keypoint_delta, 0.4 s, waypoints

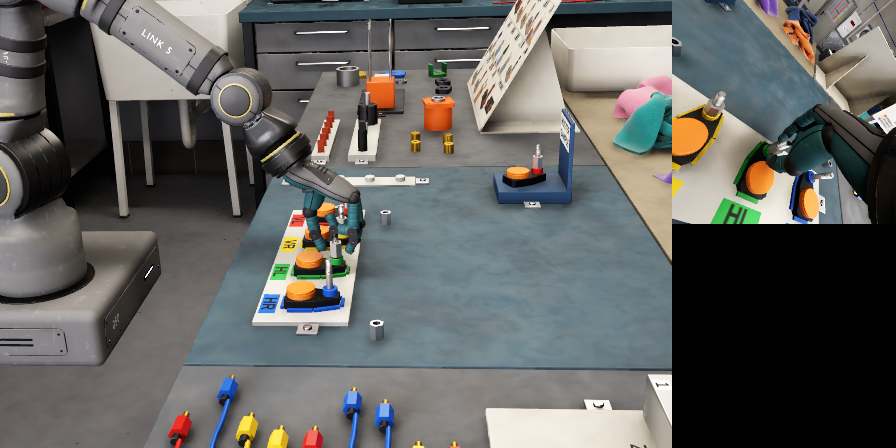R -17 425 1014, 0 100 0, 97 0 -26, 13, tips 13 22 104, 13 58 105, 6 37 62. Base. Camera 469, -1 37 93, 100 4 0

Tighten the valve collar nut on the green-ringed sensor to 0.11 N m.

R501500500496500481505500516t500500500i500500500m500500500 B500500500
